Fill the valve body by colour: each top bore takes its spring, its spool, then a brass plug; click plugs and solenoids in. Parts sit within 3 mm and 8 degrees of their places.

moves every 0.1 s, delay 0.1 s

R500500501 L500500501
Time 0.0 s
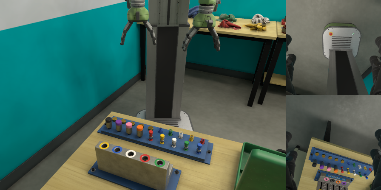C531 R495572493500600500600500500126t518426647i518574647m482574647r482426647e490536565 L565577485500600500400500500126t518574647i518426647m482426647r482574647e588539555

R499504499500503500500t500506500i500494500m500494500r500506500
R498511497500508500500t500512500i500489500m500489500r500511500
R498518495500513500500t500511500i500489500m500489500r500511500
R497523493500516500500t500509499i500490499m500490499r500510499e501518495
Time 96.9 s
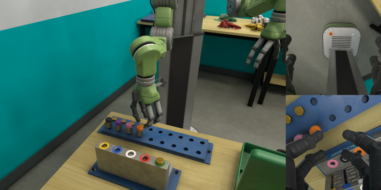C531 R502617405502600500564499424029t518477647i518522647m482521647r482478647e520565478 L619577443500600500408500462126t518574647i518426647m482426647r482574647e613539516

R498518552
R498528541501501501500
R499532524
R500528509
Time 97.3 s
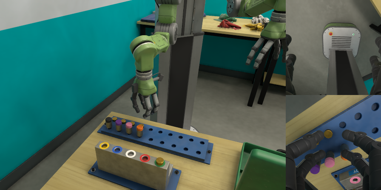C531 R501622424502600501563499422027t518478647i518522647m482521647r482478647e527564497 L619577443500600500408500462126t518574647i518426647m482426647r482574647e613539516

R500516501
R500506500
hold
hold
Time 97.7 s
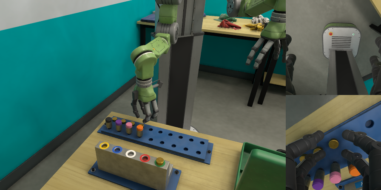C531 R501632428501600501563500422027t518478647i518522647m482521647r482478647e528565499 L619577443500600500408500462126t518574647i518426647m482426647r482574647e613539516

R500509501
R500520500
R500523500
R500518501
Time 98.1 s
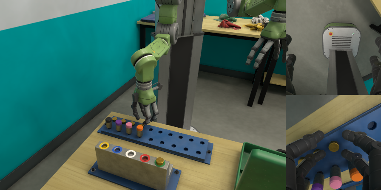C531 R501636428501600501563500422027t518478647i518522647m482521647r482478647e528565499 L619577443500600500408500462126t518574647i518426647m482426647r482574647e613539516

R500510501
hold
hold
Rm500502500
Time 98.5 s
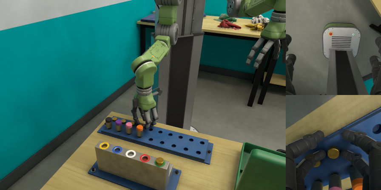C531 R501640428501600501563500422027t518478647i518521647m482520646r482478646e527565498 L619577443500600500408500462126t518574647i518426647m482426647r482574647e613539516

Rt500503500i500497500m500498500r500502500
Rt500505500i500494500m500496500r500505500
R500502502500499499500t500505500
Rt500505500i500495500m500496500r500504500
R500502502501499500500t500505500i500495500m500495500r500504500
